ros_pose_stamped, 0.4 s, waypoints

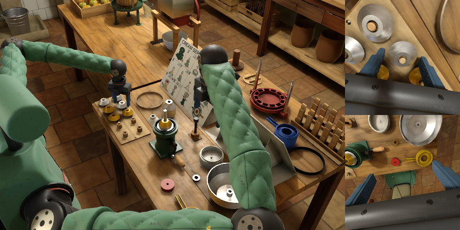R 634 -182 393, 0 0 -100, 0 -100 0, 110. L 595 456 38, 0 0 -100, 58 -81 0, 66. Base. Camera 68 -828 1112, 42 64 -65, 84 -55 0
right_pose: {position: {x: 0.6340, y: -0.1818, z: 0.3933}, orientation: {x: 1.000, y: 0.000, z: -0.001, w: 0.001}}
right_gripper: {position: 0.1100}
left_pose: {position: {x: 0.5949, y: 0.4559, z: 0.0377}, orientation: {x: 0.953, y: 0.304, z: -0.001, w: 0.001}}
left_gripper: {position: 0.0662}
base: {forward: 0.0000, left: 0.0000, turn_left: 0.000}

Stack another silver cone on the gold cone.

right_pose: {position: {x: 0.6339, y: -0.1822, z: 0.3933}, orientation: {x: 1.000, y: 0.000, z: -0.001, w: 0.001}}
left_pose: {position: {x: 0.5946, y: 0.4552, z: 0.0289}, orientation: {x: 0.953, y: 0.304, z: 0.000, w: 0.001}}
